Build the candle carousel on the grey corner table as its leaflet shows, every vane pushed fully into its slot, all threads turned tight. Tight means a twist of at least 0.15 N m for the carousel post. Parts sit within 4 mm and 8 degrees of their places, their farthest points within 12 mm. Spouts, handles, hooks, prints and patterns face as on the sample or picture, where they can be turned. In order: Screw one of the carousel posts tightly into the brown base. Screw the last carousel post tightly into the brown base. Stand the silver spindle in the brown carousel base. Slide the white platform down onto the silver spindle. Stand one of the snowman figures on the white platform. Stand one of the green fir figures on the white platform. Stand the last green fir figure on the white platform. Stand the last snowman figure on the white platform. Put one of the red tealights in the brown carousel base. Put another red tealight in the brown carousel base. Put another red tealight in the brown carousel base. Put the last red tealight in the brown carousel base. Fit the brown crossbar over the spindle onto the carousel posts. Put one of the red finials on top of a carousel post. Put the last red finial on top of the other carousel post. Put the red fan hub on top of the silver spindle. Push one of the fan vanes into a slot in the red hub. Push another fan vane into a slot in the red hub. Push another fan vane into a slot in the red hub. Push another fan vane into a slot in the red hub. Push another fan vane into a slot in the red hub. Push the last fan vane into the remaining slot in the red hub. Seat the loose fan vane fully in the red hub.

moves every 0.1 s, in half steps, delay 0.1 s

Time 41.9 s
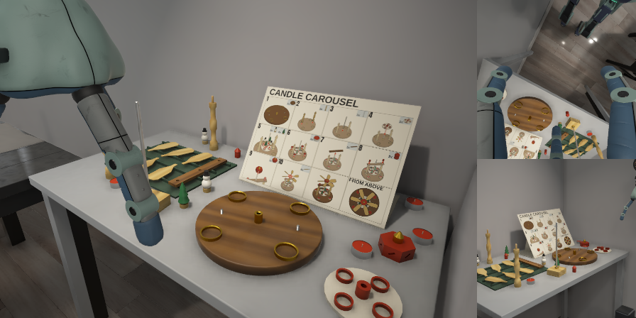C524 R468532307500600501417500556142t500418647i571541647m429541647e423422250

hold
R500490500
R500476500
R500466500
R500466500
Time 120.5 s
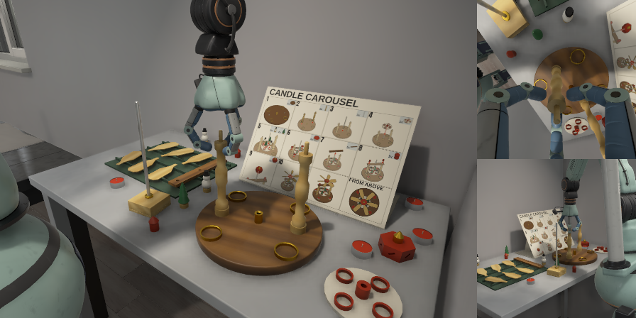C524 R492556391501600501597499523034t500475633i521512632m479513633e443428361

R500500500498382500500
R500500500498380500500
R500502500500380500500
R500500500500380500500
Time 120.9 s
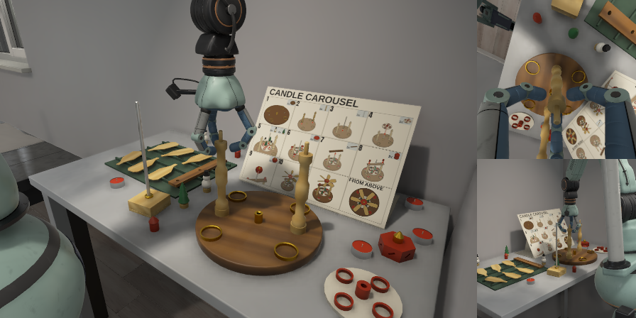C524 R492556391501600501543499590034t500475633i521512632m479513633e444428361

R500500500498382500500
R500500500498382500500
R500500500500382500500
R500500500500382500500
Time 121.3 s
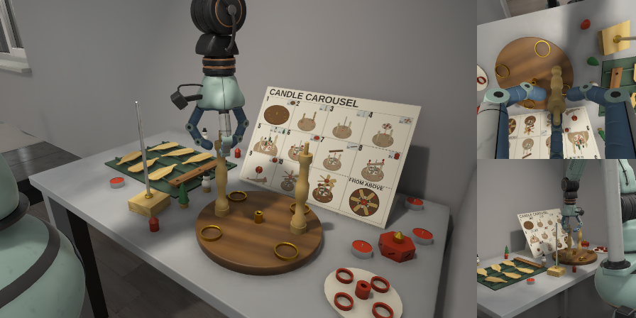C524 R492556391500600501456500590034t500475633i521512632m479513633e444429361

R500500500500382500500
R500500500500380500500
R500500500500380500500
R500500500500380500500
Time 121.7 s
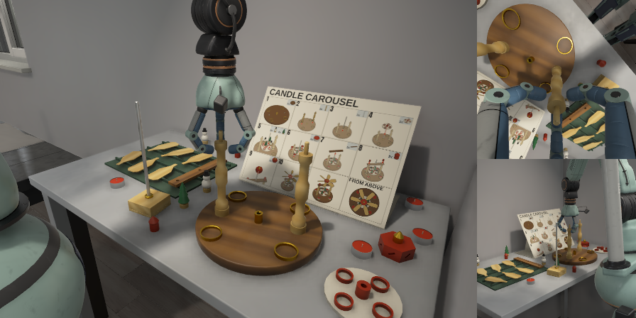C524 R492556391500600501403500522034t500475633i521512632m479513633e444429361

R500500500500390500500
R500500500500430500500
R500500500500474500500
hold
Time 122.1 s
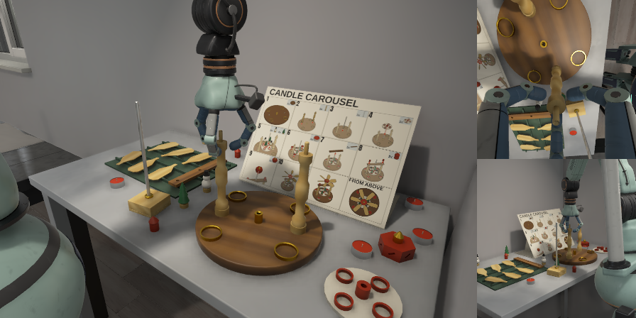C524 R492556391500600501405500470034t500475633i521512632m479513633e444429361

hold
R500500500500502498500t500506500i496498500m505497500
hold
Rt500506500i496498500
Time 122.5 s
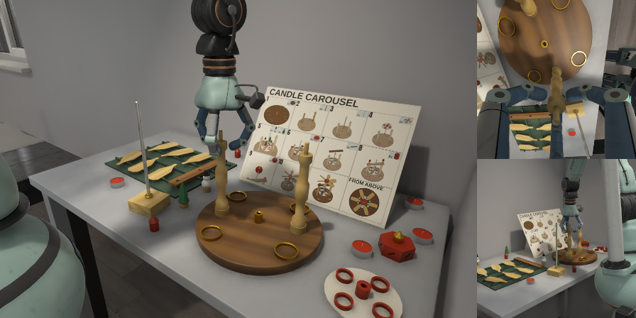C524 R492556391501600501405501470027t500479633i519511633m482511633e444428361

R500500500500506500500t500504500i496497500m505497500
R500500500500542502500t500498499i496497500m501499499
R498500500500582502500t500498499i496497500
R500502500500600500500t500502498i497499498m503497497
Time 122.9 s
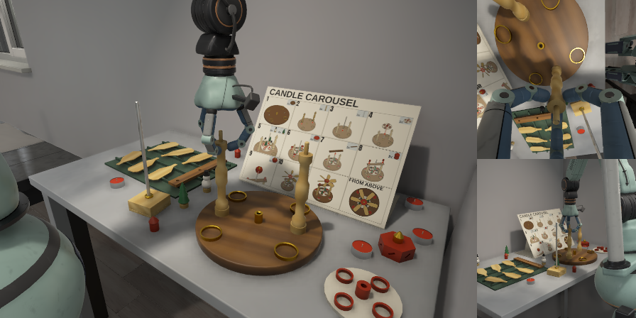C524 R492556391500600501400500501024t500479633i516508633m483510633e444429361

R500500500500602500500t500505498i495498496m507495496
R500500500500604500500t500507497i492497494m510494494
R502500500500604500500
R500500500500602500500
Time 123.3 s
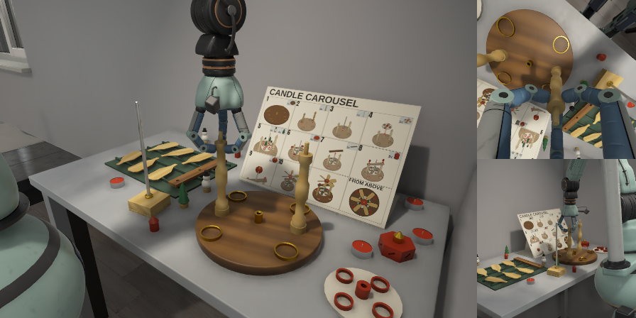C524 R492556391500600501429500571021t500481632i516508632m485510632e444429361

R500500500500602500500m508494495
R500500500500602500500
R500500500500604500500
R500500498500604500500
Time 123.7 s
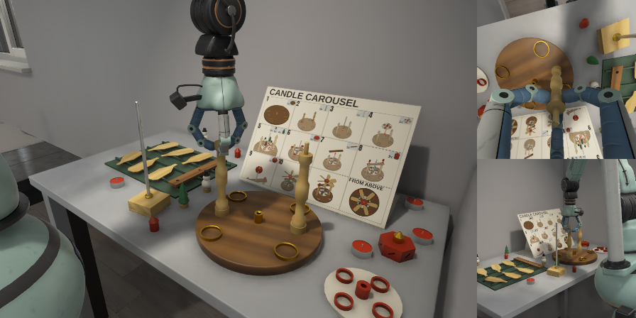C524 R492556392501600500498500600021t500482632i516508632m485510632e444429361

R500500498500604500500
R500500498502602500500
R500500498502602500500
R500500498500604500500
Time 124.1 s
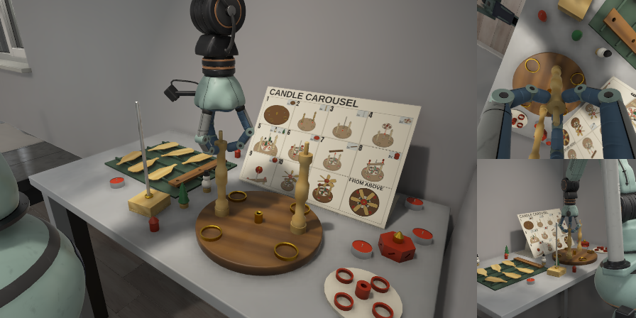C524 R492556391501600501569499572021t500482632i516508632m485511632e444429361

R500500500500602502500
R500500498502602500500
R500500498500602500500
R500500498500604500500
